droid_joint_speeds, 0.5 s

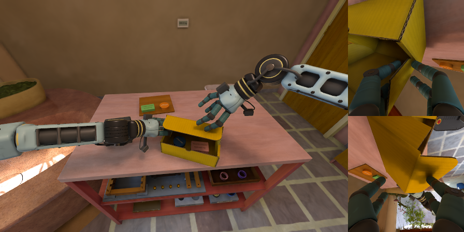R joints 111 40 -102 93 -48 60 46, 500 -30 207, 1 64 -77, -100 3 1, 80, tips 18 -48 131, 19 48 131, -19 48 131, -19 -48 131. L joints 92 66 -108 126 -150 24 169, 527 109 108, 68 -56 -47, 46 83 -32, 19, tips 18 18 131, 19 -17 131, -19 -17 131, -19 17 131. Torso joints 622. Base. Head 10 41. Camera 136 15 511, 74 13 -66, 17 -99 0

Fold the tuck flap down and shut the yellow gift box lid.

[0.01, 0.00, -0.01, 0.00, 0.01, 0.00, 0.00, 0.29, 0.000, 0.000, 0.000, 0.000, 0.000, 0.000, 0.000, 0.000, 0.000, 0.000, 0.000, 0.000, 0.62, 0.17, -0.49, 0.07, 1.65, -0.17, -1.62, 0.27, 0.000, 0.068, 0.000, 0.000, -0.068, 0.001, 0.000, -0.068, 0.000, 0.000, 0.069, 0.000, -0.002, 0.000, 0.000, 0.000, 0.00, 0.00]
